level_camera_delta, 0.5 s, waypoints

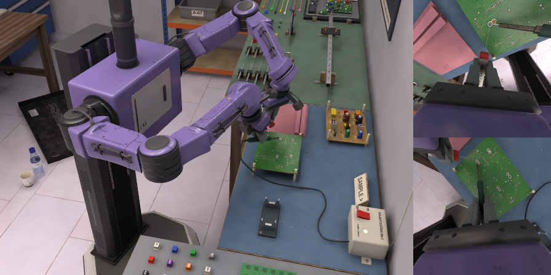R 159 837 1113, 30 91 30, 72 0 -69, 14. L 202 866 1256, -14 97 20, -83 0 -56, 17. Base. Camera 1748, -1 60 80, 100 1 0

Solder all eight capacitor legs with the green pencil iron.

R501506497500500500486 L500505493500500500483
